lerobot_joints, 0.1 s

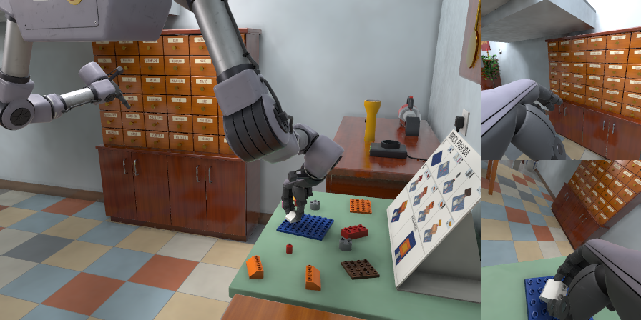R joints -20 29 100 59 -55 -58, 321 -337 49, 1 1 -100, 65 76 2, 25, tips 15 26 124, 22 66 125, 5 67 125, -12 43 56, -28 40 51. L joints -9 24 110 -22 -48 92, 512 436 294, 66 -9 -75, -46 -83 -30, 96, tips 15 12 123, 26 -105 124, 5 -106 125, -16 -106 122, -40 -102 103. Torso joints 650. Base. Camera -622 -661 496, 85 44 -29, 46 -89 -1
{"right_j1.pos": -19.9, "right_j2.pos": 28.6, "right_j3.pos": 100.5, "right_j4.pos": 59.2, "right_j5.pos": -54.9, "right_j6.pos": -57.7, "right_grip.pos": 27, "right_thumb_x.pos": 14.9, "right_thumb_y.pos": 26.0, "right_thumb_z.pos": 123.9, "right_index_x.pos": 22.2, "right_index_y.pos": 66.4, "right_index_z.pos": 125.5, "right_middle_x.pos": 5.0, "right_middle_y.pos": 66.6, "right_middle_z.pos": 124.9, "right_ring_x.pos": -11.8, "right_ring_y.pos": 43.3, "right_ring_z.pos": 55.9, "right_little_x.pos": -27.7, "right_little_y.pos": 39.9, "right_little_z.pos": 50.6, "left_j1.pos": -9.5, "left_j2.pos": 23.8, "left_j3.pos": 109.5, "left_j4.pos": -22.1, "left_j5.pos": -47.9, "left_j6.pos": 91.6, "left_grip.pos": 100, "left_thumb_x.pos": 15.0, "left_thumb_y.pos": 12.0, "left_thumb_z.pos": 123.1, "left_index_x.pos": 25.9, "left_index_y.pos": -105.4, "left_index_z.pos": 124.4, "left_middle_x.pos": 5.0, "left_middle_y.pos": -106.2, "left_middle_z.pos": 125.3, "left_ring_x.pos": -16.1, "left_ring_y.pos": -106.4, "left_ring_z.pos": 121.7, "left_little_x.pos": -39.7, "left_little_y.pos": -102.0, "left_little_z.pos": 103.2, "t1.pos": 650.0, "forward.pos": 0.0, "left.pos": 0.0, "turn_left.pos": 0.0}

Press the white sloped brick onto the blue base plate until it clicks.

{"right_j1.pos": -20.9, "right_j2.pos": 25.2, "right_j3.pos": 101.8, "right_j4.pos": 51.3, "right_j5.pos": -50.2, "right_j6.pos": -46.8, "right_grip.pos": 11, "right_thumb_x.pos": 19.2, "right_thumb_y.pos": 56.9, "right_thumb_z.pos": 112.0, "right_index_x.pos": 21.2, "right_index_y.pos": 48.1, "right_index_z.pos": 119.5, "right_middle_x.pos": 5.0, "right_middle_y.pos": 51.7, "right_middle_z.pos": 119.0, "right_ring_x.pos": -11.7, "right_ring_y.pos": 43.4, "right_ring_z.pos": 55.9, "right_little_x.pos": -27.5, "right_little_y.pos": 40.0, "right_little_z.pos": 50.6, "left_j1.pos": -9.4, "left_j2.pos": 23.8, "left_j3.pos": 109.5, "left_j4.pos": -22.0, "left_j5.pos": -47.9, "left_j6.pos": 91.5, "left_grip.pos": 100, "left_thumb_x.pos": 15.0, "left_thumb_y.pos": 11.9, "left_thumb_z.pos": 123.1, "left_index_x.pos": 25.9, "left_index_y.pos": -105.4, "left_index_z.pos": 124.4, "left_middle_x.pos": 5.0, "left_middle_y.pos": -106.2, "left_middle_z.pos": 125.3, "left_ring_x.pos": -16.1, "left_ring_y.pos": -106.4, "left_ring_z.pos": 121.7, "left_little_x.pos": -39.7, "left_little_y.pos": -102.0, "left_little_z.pos": 103.2, "t1.pos": 650.0, "forward.pos": 0.0, "left.pos": -0.1, "turn_left.pos": 0.0}
